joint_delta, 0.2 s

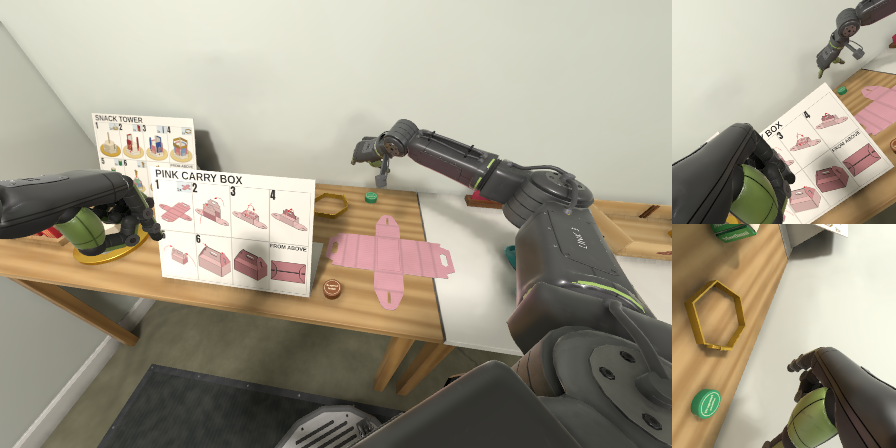R joints 84 57 -80 80 59 -47 -22, 664 -408 177, 43 -52 -74, 77 64 -1, 72, tips 15 -12 123, 15 105 124, 6 44 75, -10 40 67, -22 39 60. L joints 116 61 -85 130 87 -59 42, 404 110 318, 20 -19 -96, -77 58 -27, 0, tips 21 -44 80, 18 -48 125, 6 -44 74, -10 -40 66, -22 -39 60. Torso joints 346. Base. Head -24 43. Camera 98 -34 544, 67 -30 -68, -41 -91 0

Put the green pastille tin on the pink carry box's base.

R452492495473480556503501t500500500i500500501m500500500r500500500l500500500 Lt500500500i500499500m500501500r500500501l500500500 B500500500
